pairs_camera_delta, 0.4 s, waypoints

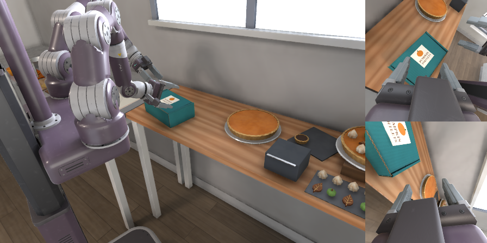R -45 -109 1118, 75 9 65, 32 -91 -25, 80. L -135 -210 1278, 67 74 2, -40 38 -83, 80. Base. Camera 675, -9 -84 -53

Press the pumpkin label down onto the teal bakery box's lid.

R: position x=+1 y=+1 z=-1 rotation rx=+0.1 ry=+0.6 rz=+0.2 | L: position x=+1 y=+1 z=+0 rotation rx=+0.3 ry=+0.2 rz=+0.2 | base forward=+0 left=+0 turn_left=+0.0
